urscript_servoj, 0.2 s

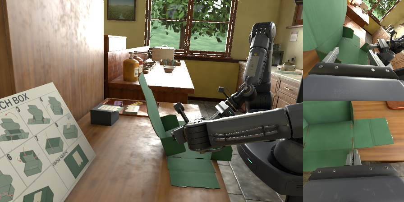R joints -71 23 -21 142 -93 37 132, 346 -50 58, 70 0 -71, 0 -100 0, 2. L joints 56 48 56 91 17 67 -77, 479 166 117, 0 -96 -27, -87 -13 47, 93. Torso joints 395. Base. Camera 604 945 419, 1 -97 -26, -100 -3 5
servoj([-1.2379, 0.3996, -0.3652, 2.4871, -1.6224, 0.6471, 2.3050]) # right
rq_move(250) # right
servoj([0.9703, 0.8382, 0.9704, 1.5874, 0.2928, 1.1724, -1.3389]) # left
rq_move(40) # left
set_torso([0.395])
set_base([0.000, 0.000, 0.0000])

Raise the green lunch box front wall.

servoj([-1.2084, 0.3738, -0.3697, 2.4537, -1.5114, 0.6162, 2.1543]) # right
rq_move(255) # right
servoj([0.9616, 0.8506, 0.9532, 1.5793, 0.2871, 1.1791, -1.3185]) # left
rq_move(37) # left
set_base([0.000, 0.000, -0.0001])
